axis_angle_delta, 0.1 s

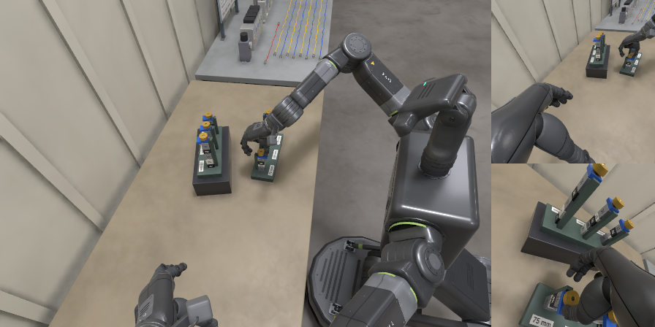R 540 -37 125, -1 0 -100, 100 7 -1, 42, tips 7 14 124, 24 71 126, 6 71 125, -10 41 66, -21 39 60. L 436 483 334, -22 -37 -90, -87 50 0, 96, tips 15 12 123, 21 -106 124, 4 -106 125, -13 -107 122, -28 -104 102. Base. Camera 257 557 871, 31 -56 -77, -91 -40 -8

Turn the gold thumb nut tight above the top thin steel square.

right position: -2.8 1.1 0.1; rotation: 0.11 -0.25 0.96 2.1; gripper: 3.3; thumb: 0.9 0.9 0.0; index: 0.0 0.0 0.0; middle: 0.0 0.0 0.0; ring: 0.0 0.0 0.0; little: 0.0 0.0 0.0
left position: 0.0 0.3 -0.1; rotation: -0.94 -0.24 -0.26 0.1
base: 0.0 0.0 0.0
